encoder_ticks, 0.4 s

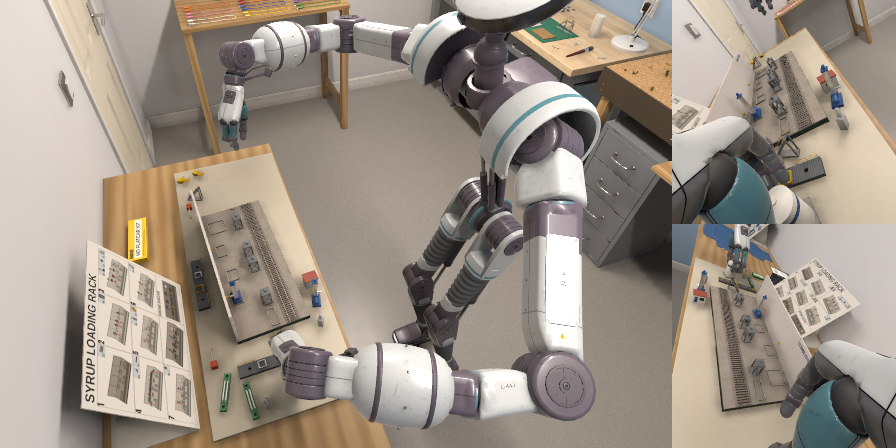R joints 53 71 -36 104 97 -67 -33, 619 -400 1084, 0 0 -100, 57 82 0, 18, tips 21 31 153, 23 85 155, 9 55 93. L joints 48 57 -37 95 93 -72 -54, 638 333 952, 0 0 -100, -26 96 0, 55, tips 21 -20 153, 30 -95 155, 6 -96 154. Torso joints 543. Base. Camera 687 809 1958, -21 -64 -74, -95 31 -1
2651,2861,1642,3236,3150,1283,1678,18,21,31,153,23,85,155,9,55,93,2598,2695,1630,3132,3110,1223,1433,55,21,-20,153,30,-95,155,6,-96,154,543,0,0,2048

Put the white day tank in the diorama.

2651,2861,1642,3236,3150,1283,1678,18,22,31,153,23,85,154,9,55,93,2598,2695,1630,3132,3110,1223,1434,45,21,-25,153,30,-90,155,6,-92,154,543,0,0,2048
